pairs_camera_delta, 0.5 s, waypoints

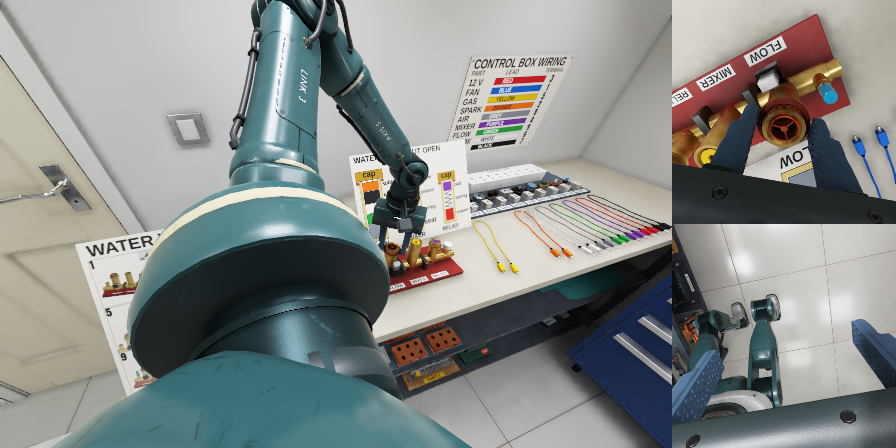R 355 291 -101, 0 79 62, 33 59 -74, 110. L 143 57 599, 0 79 61, -93 -23 29, 43. Base. Head 71 38. Camera 533, 0 -79 -62

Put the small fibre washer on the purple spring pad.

R: position x=+0 y=+0 z=+0 | L: position x=+0 y=-9 z=-7 grip=+9 | base forward=+0 left=+0 turn_left=+0.0
